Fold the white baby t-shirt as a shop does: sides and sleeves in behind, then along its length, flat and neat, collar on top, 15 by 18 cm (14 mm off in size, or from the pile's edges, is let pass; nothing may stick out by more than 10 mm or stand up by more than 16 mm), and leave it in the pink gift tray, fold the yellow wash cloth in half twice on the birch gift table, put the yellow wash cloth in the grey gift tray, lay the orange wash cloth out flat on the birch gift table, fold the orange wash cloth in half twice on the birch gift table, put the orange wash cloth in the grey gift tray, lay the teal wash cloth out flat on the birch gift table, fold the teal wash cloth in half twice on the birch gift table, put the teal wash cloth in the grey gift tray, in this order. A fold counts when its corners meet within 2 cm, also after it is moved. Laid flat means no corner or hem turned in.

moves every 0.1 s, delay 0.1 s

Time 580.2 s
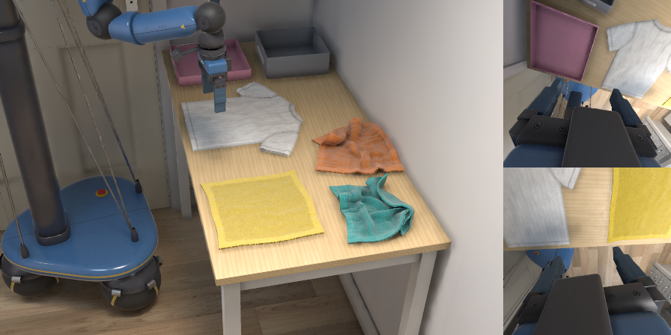C537 R477723622500600500533500406094e406680654 L470703739500600500533500406094e396669755

hold
B502495496
B508483486
B514469475
B518461469
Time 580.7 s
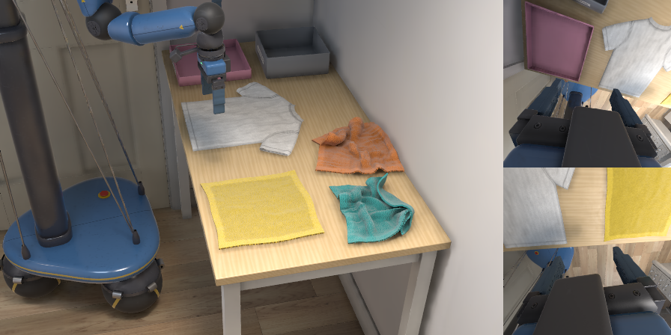C537 R476721616500600499530499405094e407680651 L473702733501600499530499405094e399669752

L506502492 B517462470
B513471477
B506486489
B502499492
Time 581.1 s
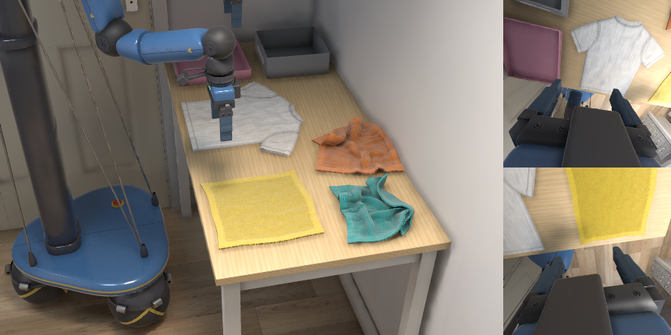C537 R483725589499600502522502403094e414680632 L490704706499600501522502403094e416669733

R491490511 B504505484
B509506469
B513505456
B517503445
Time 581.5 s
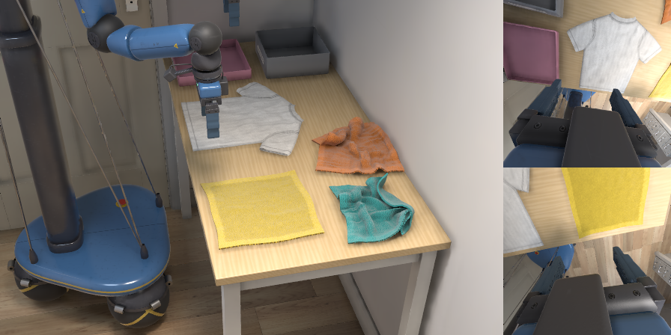C537 R474721589501600499516499401094e412680632 L488702705501600499516499401094e419669733

B521501437
B523502430
B523503427
B522505427
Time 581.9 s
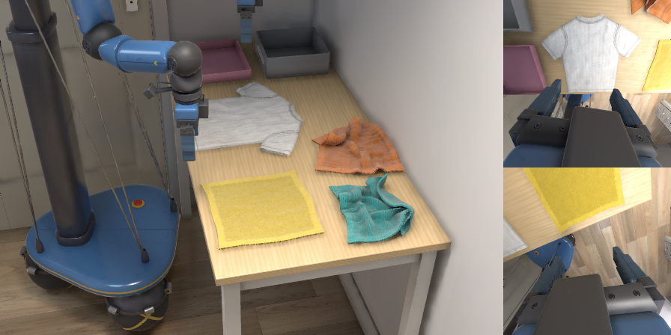C537 R462723568499600501496501400094e408680627 L499704679500600501496500400094e433669725

B521505429
B520505433
B519504440
B516503450
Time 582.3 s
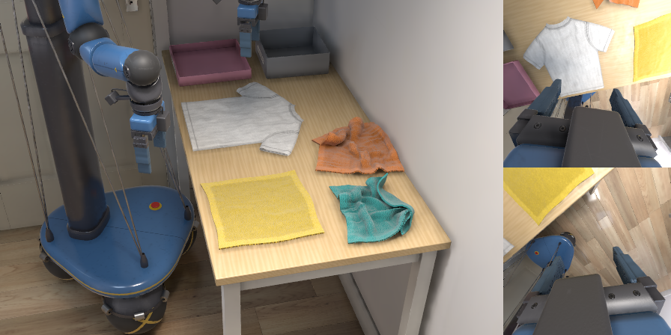C537 R440722554500600500473500404094e400680622 L501703654500600500473500404094e450669709

B512502461
B508501474
B504501487
hold
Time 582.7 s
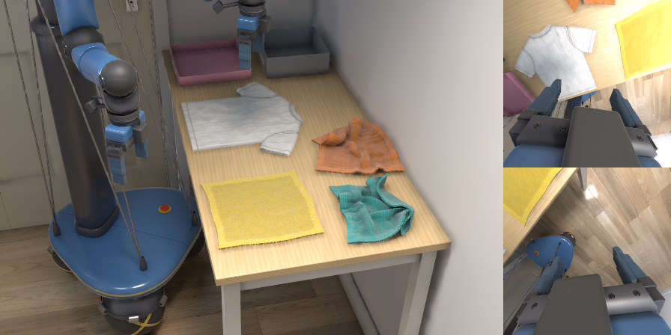C537 R432723549500600501465500406094e398680620 L502703643500600500465500406094e455669704

hold
hold
hold
hold
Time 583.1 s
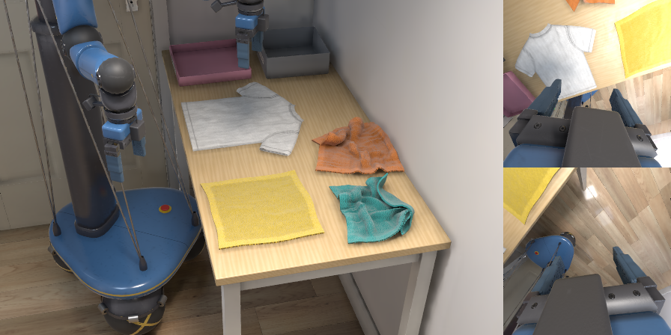C537 R431722550500600500465500406094e398680620 L501703643500600500465500406094e455669703

hold
hold
hold
hold
